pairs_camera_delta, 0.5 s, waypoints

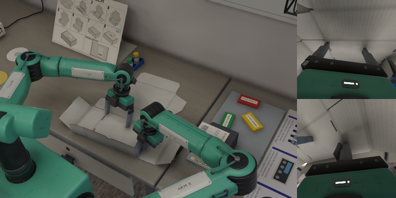R -15 181 1430, -14 61 78, 73 59 -33, 0. L -130 80 1547, -16 84 51, 76 43 -48, 109. Base. Camera 1177, -5 -69 -72

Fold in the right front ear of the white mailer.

R: position x=-60 y=+1 z=+3 rotation rx=-2.8 ry=-12.0 rz=-9.2 grip=+1 | L: position x=-1 y=+7 z=+4 rotation rx=-0.4 ry=-0.1 rz=+0.2 grip=+1 | base forward=+0 left=+0 turn_left=+0.0
